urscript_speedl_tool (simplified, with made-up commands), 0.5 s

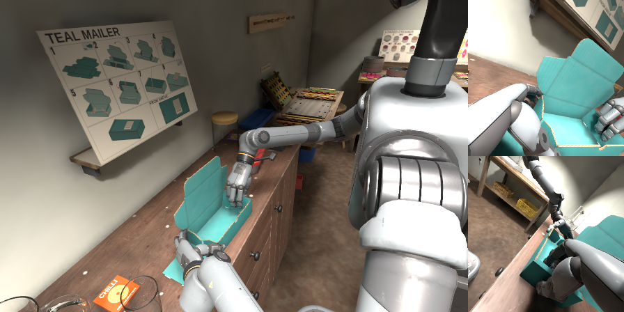R 2 588 707, -6 99 -13, -45 -14 -88, 19, tips 17 29 124, 25 64 125, 6 64 125, -13 40 67. L -109 586 540, 38 41 83, 90 2 -43, 96, tips 15 13 121, 30 -113 119, 6 -112 122, -18 -110 119. Base. Camera 626, -2 49 87, 100 4 0

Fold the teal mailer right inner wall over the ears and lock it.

right: speedl(in_tool([0.004, -0.009, 0.001, -0.05, 0.00, -0.04]), a=5)
right: rq_move(255)
right: set_thumb([0.008, 0.058, -0.026])
right: set_index([-0.004, -0.039, -0.011])
right: set_middle([0.000, -0.035, -0.015])
right: set_ring([0.000, 0.001, -0.011])
left: speedl(in_tool([0.000, 0.000, 0.000, 0.00, 0.00, 0.00]), a=5)
left: rq_move(4)
left: set_thumb([0.001, -0.002, 0.002])
left: set_index([0.000, 0.000, 0.000])
left: set_middle([0.000, 0.002, 0.001])
left: set_ring([0.000, 0.000, 0.000])
set_base([0.000, 0.000, 0.000])
